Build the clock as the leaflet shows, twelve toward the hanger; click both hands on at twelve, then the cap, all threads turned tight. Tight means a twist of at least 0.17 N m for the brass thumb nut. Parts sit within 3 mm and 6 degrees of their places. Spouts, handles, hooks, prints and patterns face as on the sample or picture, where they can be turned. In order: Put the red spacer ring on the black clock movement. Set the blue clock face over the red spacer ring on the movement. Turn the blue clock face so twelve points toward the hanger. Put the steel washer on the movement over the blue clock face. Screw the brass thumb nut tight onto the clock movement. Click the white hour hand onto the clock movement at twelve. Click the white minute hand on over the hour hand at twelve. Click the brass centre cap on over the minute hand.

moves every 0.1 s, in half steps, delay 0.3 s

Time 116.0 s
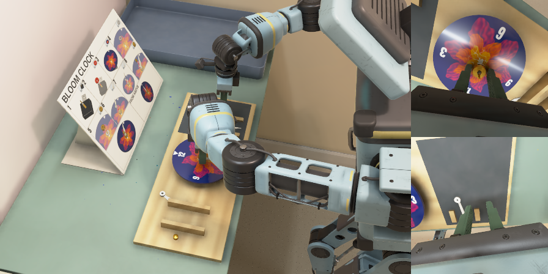C548 R521787549499600500508500600028e591722583 L506794494500600500510500401032e527717424

L500500500500396500500e500500500
L498500500500396500500
L498500500500396500500
L500502500500412500500e500500500
L500500500500452500500
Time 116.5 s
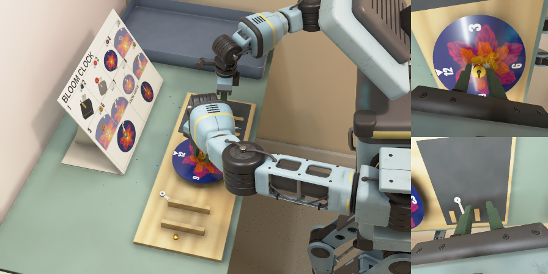C548 R521787549499600500508500600028e591722583 L505794494500600500589500454032e527717423

L500498500500486500500
hold
L500500500
L500500500500502500468
hold
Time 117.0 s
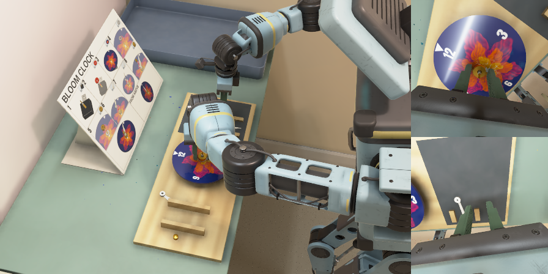C548 R521787549499600500508500600028e591722583 L505794494500600500600500504032e527717423

L500500500500500500500
hold
L500500500500516500500
L500500500500560500500
L500500500500596500500
L500500500500608500500e500494502
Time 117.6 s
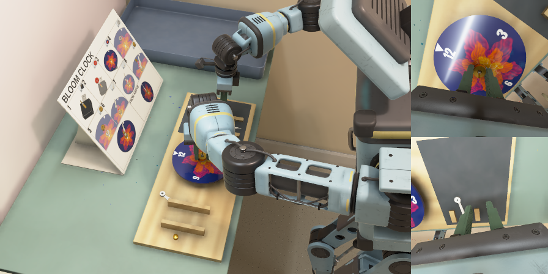C548 R521787549499600500508500600028e591722583 L505794494500600500600500503024e527717423

L502500500500608500500
L502500500500610500500
L500500500500610500500e500498500
L500500500500610500500
L500500500500610500500
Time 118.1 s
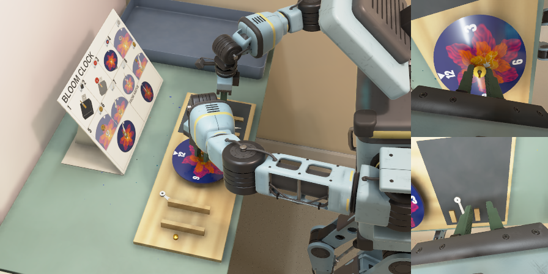C548 R521787549499600500508500600028e591722583 L505794494500600500571500429024e527717423

L502500500500608500500e500496502
L500500500500604500500
L500500500500590500500
L500500500500578500500
L502500500500574500500e498496500
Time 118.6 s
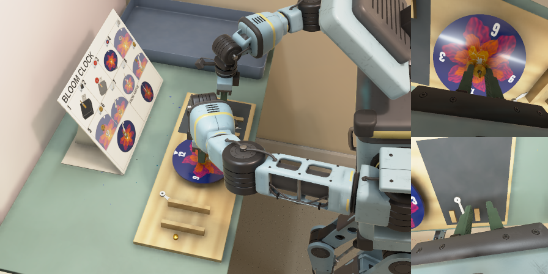C548 R521787549499600500508500600028e591722583 L505794495500600500475500403024e527717424

L500500498500572500500
L500500498500572500500
L500500498500574500500
L500500498498574500500e501496504
L500500500498572500500
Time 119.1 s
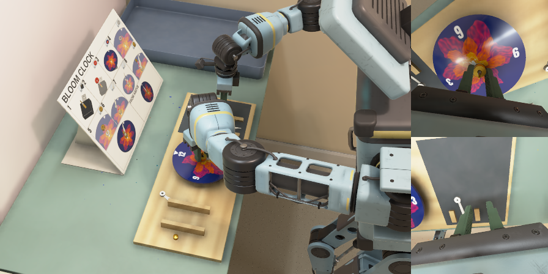C548 R521787549499600500508500600028e591722583 L506794495500600500415500448024e527717424

L500500498500572500500
L500500498500574500500
L500500498500574500500e500496502
L500500500498572500500
L500500500498572500500
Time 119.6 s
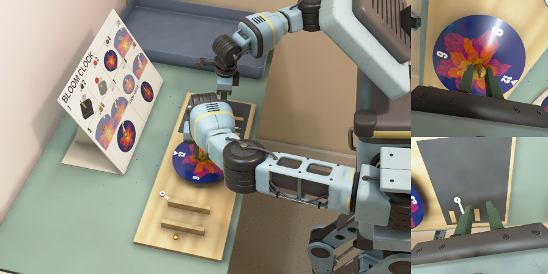C548 R521787549499600500508500600028e591722583 L506794495500600500401500515024e527717424

L502500500500574500500
L500500498500572500500
L500500498500572500500e496494501
L500500500500572500500
L500500500500572500500
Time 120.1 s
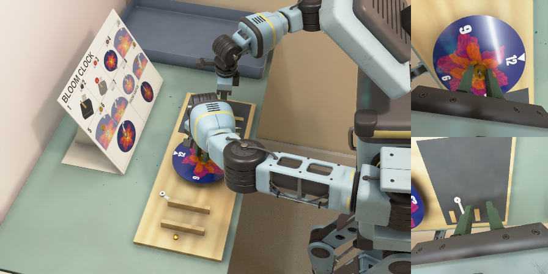C548 R521787549499600500508500600028e591722583 L506794495500600500434500575024e527717424

L500500500500574500500
L500500500500574500500
L500500500500572500500e500494502
L500500500500572500500
L500500500500572500500
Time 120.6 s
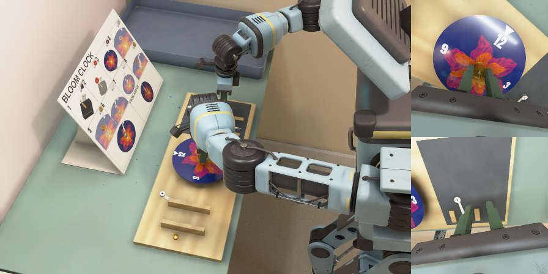C548 R521787549499600500508500600028e591722583 L506794494500600500497500600024e527716424

L500500500500574500500
L500498500500574500500
L500498500500572500500e499496502
L500500500500572500500
L500500500500562500500
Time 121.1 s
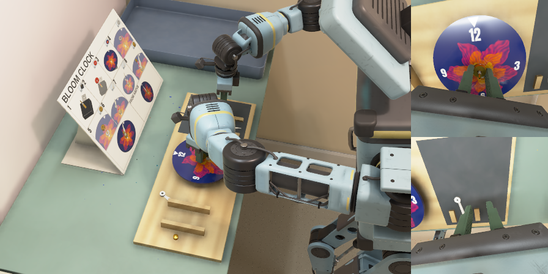C548 R521787549499600500508500600028e591722583 L506794494500600500562500579024e527716424

L500498500500532500500
L500498500500508500500
hold
hold
L500500500500500500510
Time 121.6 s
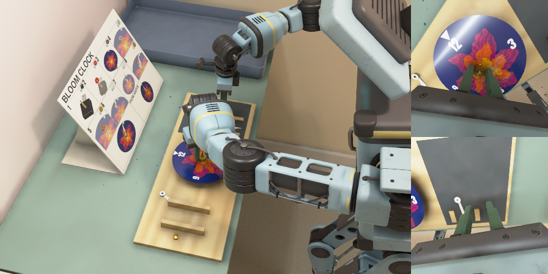C548 R521787549499600500508500600028e591722583 L506794494500600500594500534024e527716424

L500500500500500500509
hold
hold
L500500500500484500500
L500500500500446500500
L500500500500414500500e500496502
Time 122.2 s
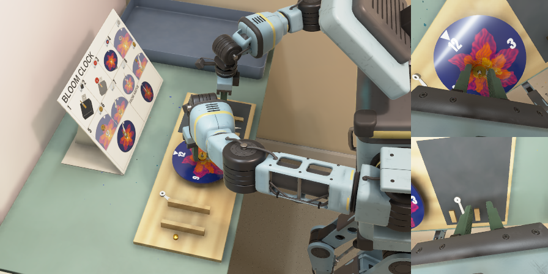C548 R521787549499600500508500600028e591722583 L505794494500600500594500534033e527716424

L500500500500402500500
L500500500500400500500
L502502500500398500500e499500502
L500500500498398500500
L500498500500400500500
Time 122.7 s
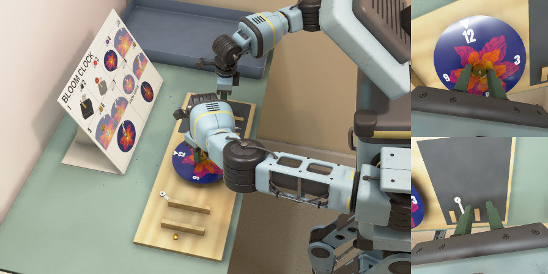C548 R521787549499600500508500600028e591722583 L505794495499600500562500579033e527716424

L500498500500400500500e500498500
L500500498500400500500
L500500500500400500500
L500502500500398500500e500500500
L500500500500398500500
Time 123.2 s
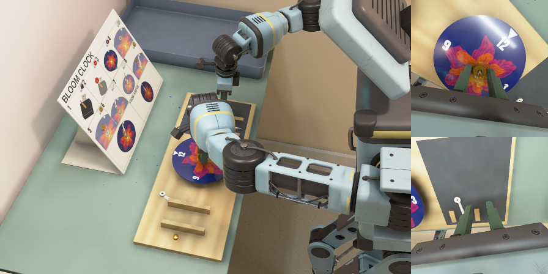C548 R521787549499600500508500600028e591722583 L506794494500600500481500598033e527716424

L500500500500400500500
L500500500500400500500e500500500
L500500500500400500500
L500500500500400500500
L500500500500400498500e500500500
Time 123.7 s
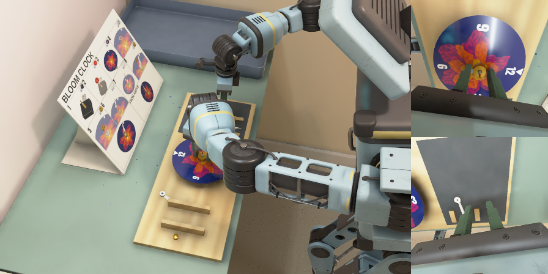C548 R521787549499600500508500600028e591722583 L506794494500600500405500531033e527717424

L500500500500398500500
L500500500500400500500
L500500500500416500500e500498500
L500500500500454500500
hold
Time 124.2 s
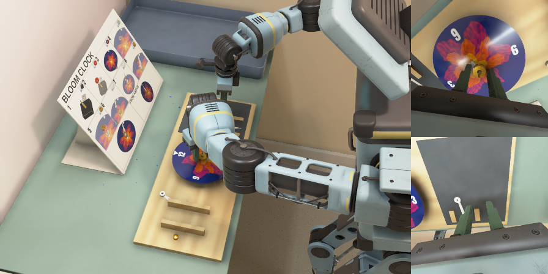C548 R521787549499600500508500600028e591722583 L505794494500600500414500449033e527717424

hold
hold
L500500500500500500467
hold
hold
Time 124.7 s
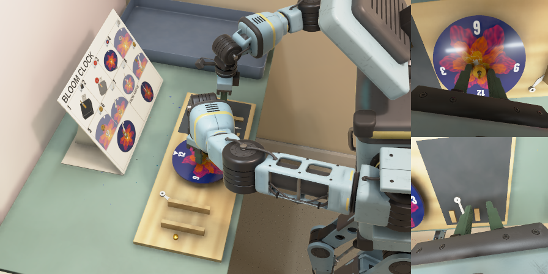C548 R521787549499600500508500600028e591722583 L506794494500600500448500414033e527717424

hold
L500500500500512500500
L500500500500540500500
L500500500500562500500
L500500500500570500500
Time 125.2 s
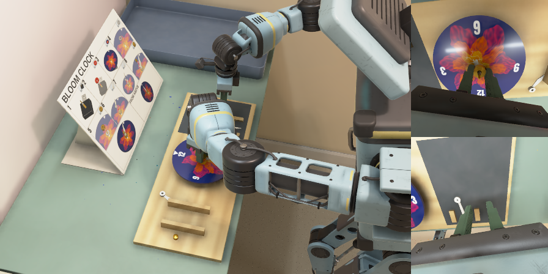C548 R521787549499600500508500600028e591722583 L506794494500600500448500415023e527717424

L500500500500570500500
L500500500500570500500e500494502
L500500500500572500500
L500500502500572500500
L500500500500572500500
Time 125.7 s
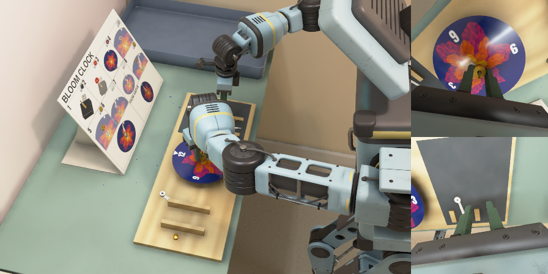C548 R521787549499600500508500600028e591722583 L506794494500600500409500459023e527717424

L500500500500572500500
L500500500500564500500e500494500
L500500500500492500500
hold
L500500500500486500500
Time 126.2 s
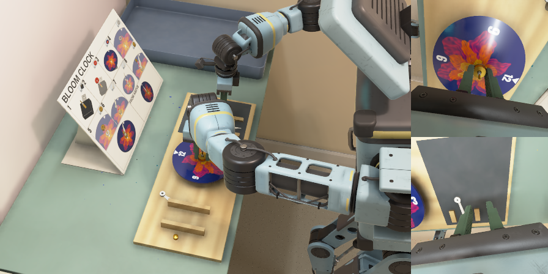C548 R521787549499600500508500600028e591722583 L505794494500600499403500524023e527717424

hold
hold
L500500500500512500500
L500500500500524500500
L500500500500520500500
hold
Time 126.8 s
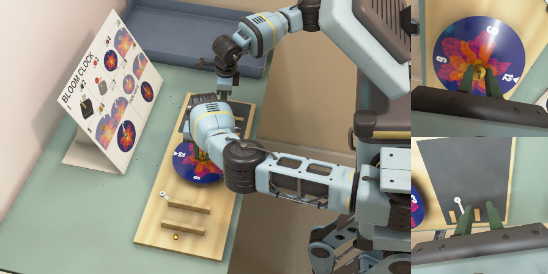C548 R521787549499600500508500600028e591722583 L505794494500600499401500516023e527717424

hold
L500500500500502500510
L500500500500502500509
hold
hold
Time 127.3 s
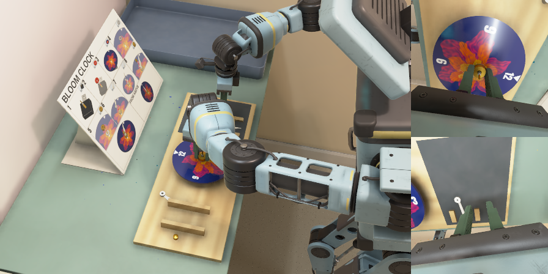C548 R521787549499600500508500600028e591722583 L505794494500600499404500526023e527717424

L500496500
L500472500
L497448497500496500500
L477452479500476500500
L455472455500452500496
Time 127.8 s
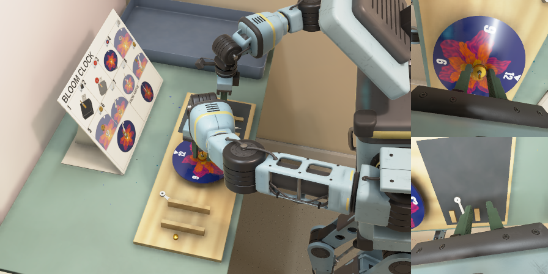C548 R521787549499600500508500600028e591722583 L506794494500600499404500527032e527717424

L438492439500430500500
L428506429500418500500e485500452
L424516423500414500500e488502456
L425516425500414500500e491506461
L431520432500422500500e495512470
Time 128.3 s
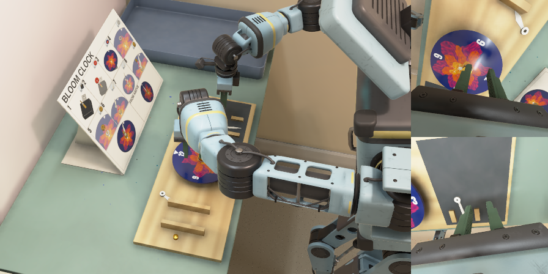C548 R521787549499600500508500600028e591722583 L497784486500600500400500494032e523712416

L441526442500432500500e500516482
L465530465500460502500
L489530490500488502500
L500522500
hold
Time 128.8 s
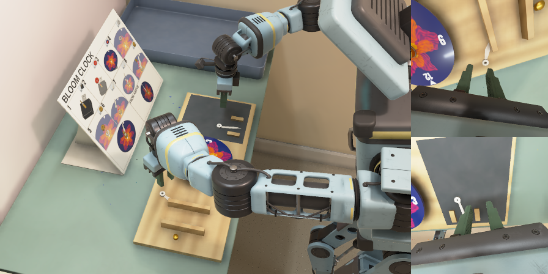C548 R521787549499600500508500600028e591722583 L478790467500600500432500427028e521715407

hold
hold
L500510500
L502520500500502500500
L502526500
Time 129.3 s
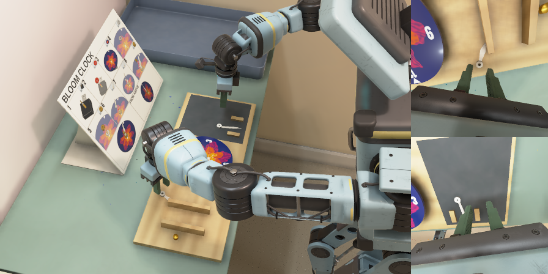C548 R521787549499600500508500600028e591722583 L476794465500600500436500423028e522717407

L500526500
L500524502
L500518502
L500510500
hold
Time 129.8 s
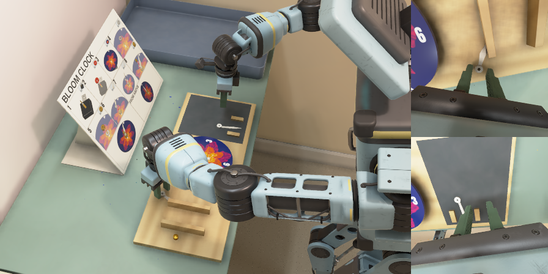C548 R521787549499600500508500600028e591722583 L476800465500600500436500423028e523720408

L500500500
hold
L500500500498500499472
hold
L500500500500500500500
hold
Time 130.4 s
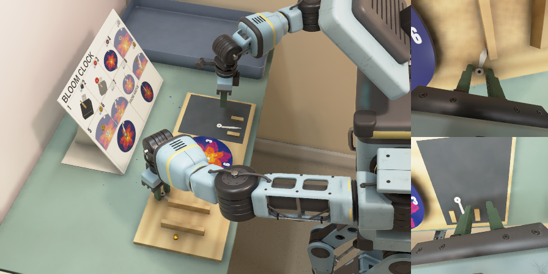C548 R521787549499600500508500600028e591722583 L476802465500600500436500424028e523722410

L500496500
L500478500
L500460502500502500500
L505448505500516500500
L513448511500532500500e489464488
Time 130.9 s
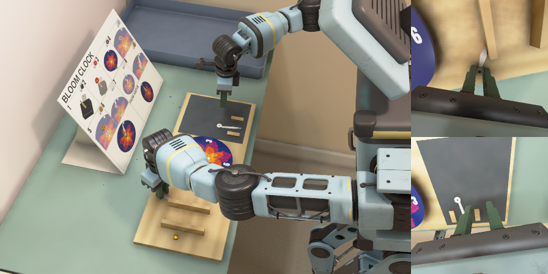C548 R521787549499600500508500600028e591722583 L476802465500600500435500424015e523722410

L522458522500556500500e493470497
L530474530500576498500e499484506
L533482533500586498500e500490510
L530484532500586500500e501490512
L530482532502586500500e501490512
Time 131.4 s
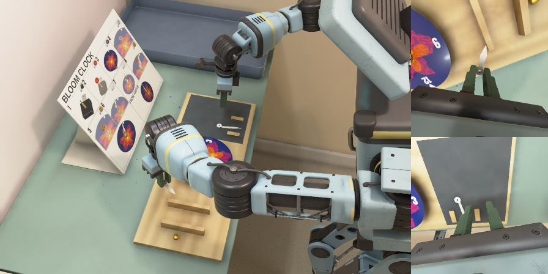C548 R521787549499600500508500600028e591722583 L479789468499600500419499442015e521714407

L533482533502586500500e503490514
L534488533500588500500e504494518
L533490533500588500500e505494519
L533494533500586500500e503496520
L533494533500586500500e505498521
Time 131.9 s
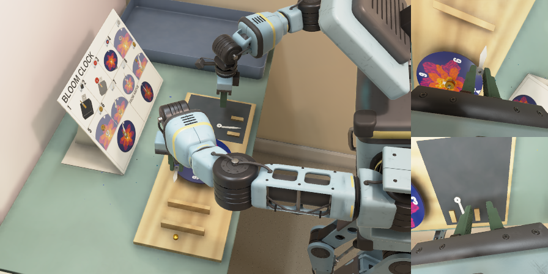C548 R521787549499600500508500600028e591722583 L488785477500600500402500520015e521711410

L534496533500588500500e507500523
L535496535500588500500e508498525
L535500535500586500500e508500525
L533500533500584500500e508502525
L525502529500570500500e509502522
